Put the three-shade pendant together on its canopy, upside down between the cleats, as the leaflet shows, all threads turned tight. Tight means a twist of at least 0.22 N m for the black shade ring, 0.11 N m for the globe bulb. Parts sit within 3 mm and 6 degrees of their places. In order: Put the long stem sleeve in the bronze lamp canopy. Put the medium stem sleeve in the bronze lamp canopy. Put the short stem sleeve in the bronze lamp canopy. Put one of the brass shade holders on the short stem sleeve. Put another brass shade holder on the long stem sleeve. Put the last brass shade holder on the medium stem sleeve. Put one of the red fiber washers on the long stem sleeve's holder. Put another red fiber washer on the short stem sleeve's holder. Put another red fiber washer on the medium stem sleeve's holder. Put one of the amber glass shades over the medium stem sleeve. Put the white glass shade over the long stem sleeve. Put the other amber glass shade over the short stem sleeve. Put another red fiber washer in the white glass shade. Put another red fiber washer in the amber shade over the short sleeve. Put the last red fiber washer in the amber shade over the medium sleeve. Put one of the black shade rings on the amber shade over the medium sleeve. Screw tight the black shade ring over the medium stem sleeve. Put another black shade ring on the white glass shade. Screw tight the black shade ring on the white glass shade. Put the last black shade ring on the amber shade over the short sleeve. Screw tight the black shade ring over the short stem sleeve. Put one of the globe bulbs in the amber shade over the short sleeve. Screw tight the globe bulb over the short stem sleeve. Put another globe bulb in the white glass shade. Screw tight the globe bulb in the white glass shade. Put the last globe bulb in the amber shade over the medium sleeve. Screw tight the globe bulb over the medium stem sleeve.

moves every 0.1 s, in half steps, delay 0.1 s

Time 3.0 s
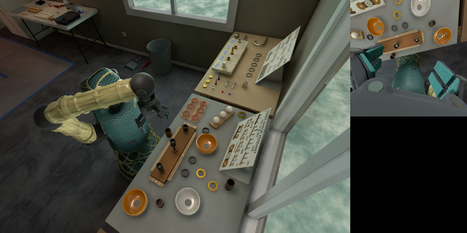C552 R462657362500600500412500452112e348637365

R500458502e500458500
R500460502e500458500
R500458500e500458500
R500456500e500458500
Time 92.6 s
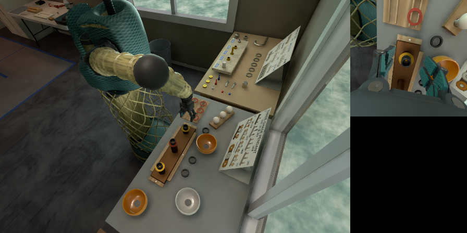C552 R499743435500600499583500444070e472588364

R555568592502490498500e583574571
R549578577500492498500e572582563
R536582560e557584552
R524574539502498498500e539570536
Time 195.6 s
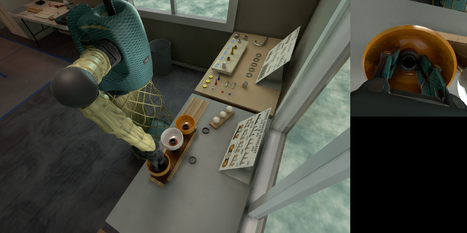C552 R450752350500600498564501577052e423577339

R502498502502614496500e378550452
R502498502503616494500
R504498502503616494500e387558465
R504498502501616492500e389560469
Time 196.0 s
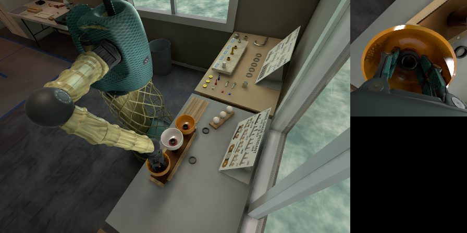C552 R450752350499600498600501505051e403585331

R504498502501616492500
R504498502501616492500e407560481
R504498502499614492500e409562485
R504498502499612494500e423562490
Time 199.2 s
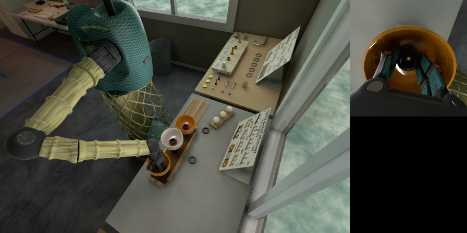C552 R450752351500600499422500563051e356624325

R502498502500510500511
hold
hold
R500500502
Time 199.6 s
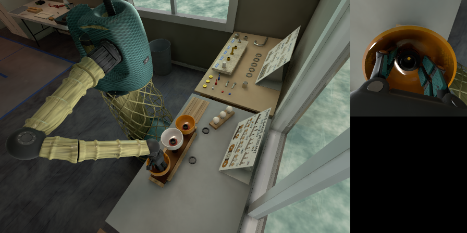C552 R450752351500600499424500565063e356624325

R500496500
R500472500
R500442502
R498412502
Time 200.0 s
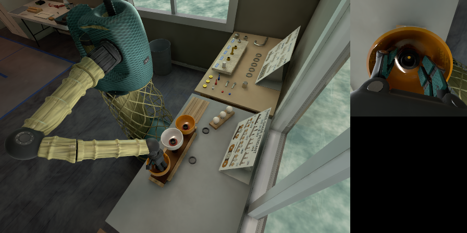C552 R450748351500600500425500566063e354624325

R504398500500496500511
R531402489500482500500
R560420480500464502500e548448485
R583446478500436502500
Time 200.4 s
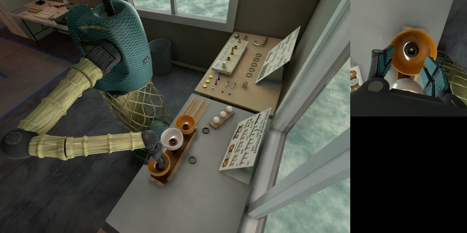C552 R454728349501600500420501560074e342630329

R590468485500410502500
R583478494498400500500
R572486503498398500500e593442493
R563494510500398500500e581462496
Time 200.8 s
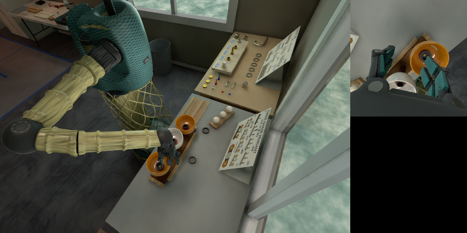C552 R472722346500600500400500499074e364612324

R559498514500398500500e575472497
R558504522500398500500e576474500
R557510532500400500500e578478502
R558520542500398500500e588484505
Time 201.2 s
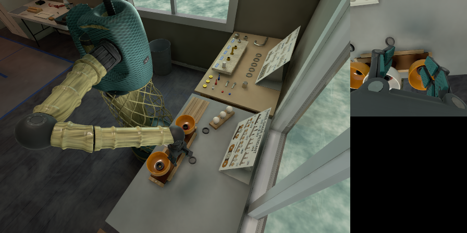C552 R485722349500600500428500430074e382605324

R557536550500402498500e594492507
R553564556500414498500e602508508
R547590557498430498500e611524511
R535612548498454500500e603540510
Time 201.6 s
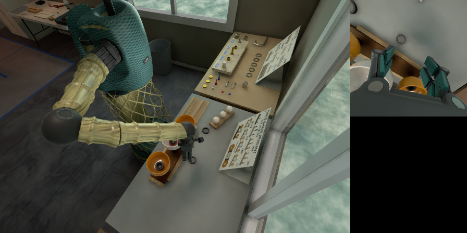C552 R497733360500600500489500401074e403603325

R524622537500474498500e595556514
R512622525e575560512
R505610515500498498500e559562510
R501584506e536550506
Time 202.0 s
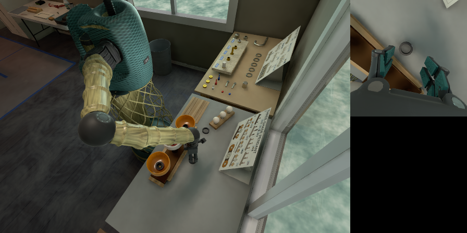C552 R501758367499600500506500400074e424613328

R500556502
R498526500
R500506500
hold
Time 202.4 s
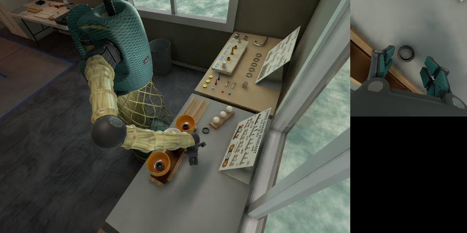C552 R502768368500600500506500400074e431621330

hold
R498516504
R495532508
R495544510
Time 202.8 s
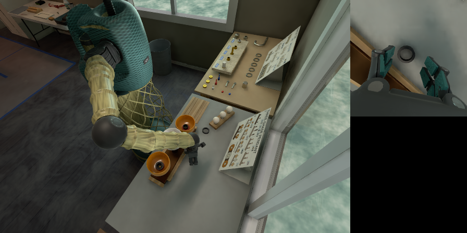C552 R501771368500600500506500400074e431622330

R497546508e514532503
R497540506
R498526504
R500512502
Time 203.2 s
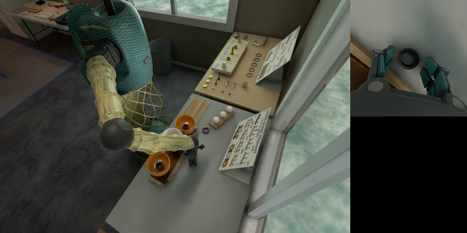C552 R500780369500600500506500400074e435628331

R500502502500500500472
hold
hold
R500500500
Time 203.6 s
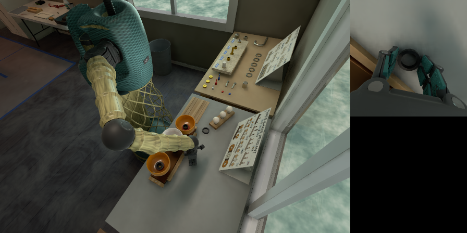C552 R500780370500600500506500400051e436629331

hold
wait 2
R500500500500500500490
hold
hold
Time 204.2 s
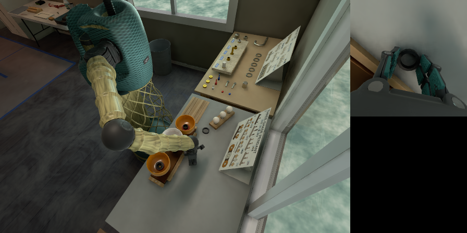C552 R500780369500600500506500400051e436629331

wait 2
R500476500
R500448500
R500414502e463446488
R498392504e451440487
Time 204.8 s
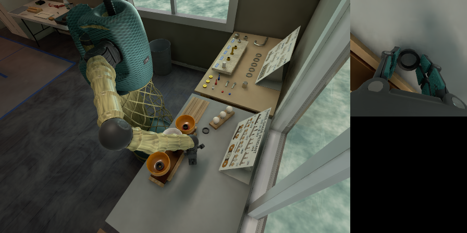C552 R500775369500600500506500400051e434625331

R498378502e445434488
R496376504e444432492
R496376504e442434494
R493374505500498502500e440438496
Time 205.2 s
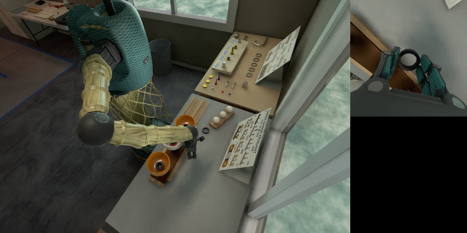C552 R500751370501600500506500400051e422611328

R487376509500492502500e438442498
R479386512500486502500e434450497
R464408519500470502500
R451432527500450502500
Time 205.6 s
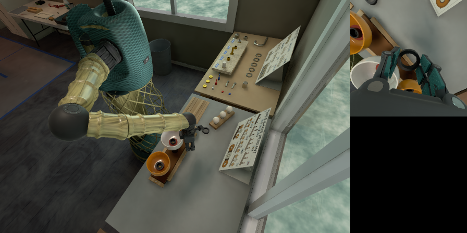C552 R497725371501600500511500401051e408599327

R438458534500428502500e440490496
R432478539500414502500e442502494
R426498541500410502500e450510495
R428512541498414502500e456514494
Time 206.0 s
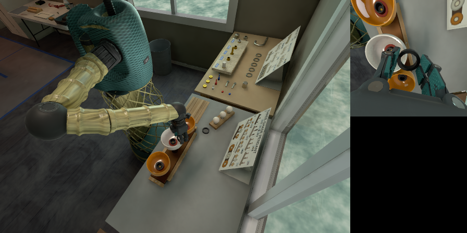C552 R485715378501600500557500418051e394596326

R438532536500436502500
R453554527500462502500
R474574516500482500500
R491584505e539534494
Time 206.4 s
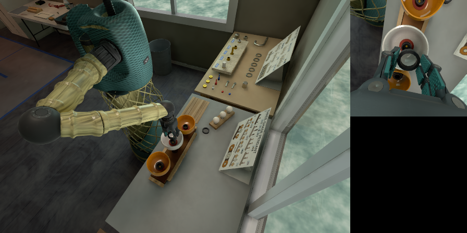C552 R471721385500600500588500453051e389600325

R500570502e533532493
R502548500
R500522502
hold
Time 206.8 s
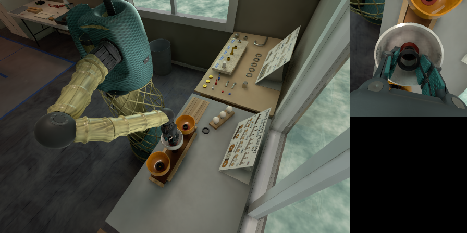C552 R470736386500600500590500456051e397606324

hold
hold
hold
R504504502
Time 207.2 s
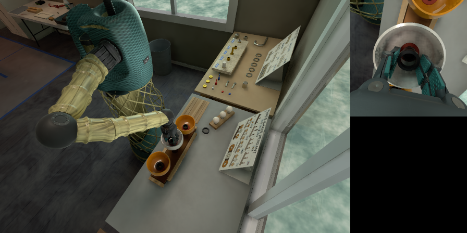C552 R470737386501600500590499456051e397606324

R505506507
R505506509
R503508506500510500500
R502510502500526500500
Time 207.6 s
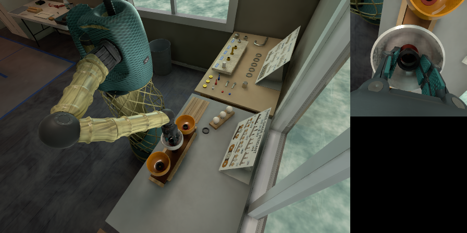C552 R471738387500600500590500456051e399606324

R500510500500534500500
R500510500500536500500e494518495
R500512502500528500500
R500514502
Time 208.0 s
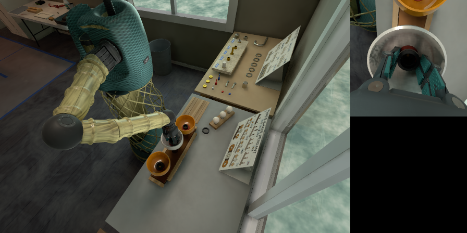C552 R471740387500600500577500437051e400609324

R502514502
hold
R502500500
hold
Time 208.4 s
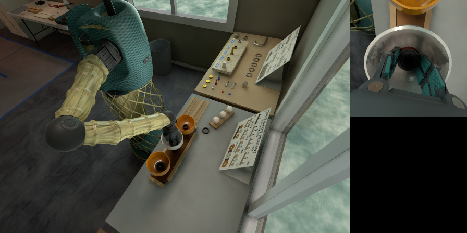C552 R471742387500600500574500433051e401610324

hold
R500500500
hold
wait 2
R502500500500544498500
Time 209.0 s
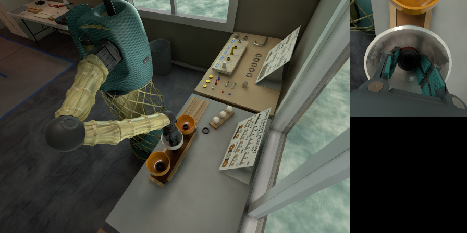C552 R471742387500600500574500433051e401611324

R502500500500590498500e479526494
R502500498500608498500
R502500498500608498500e477528494
R502500498500608498500
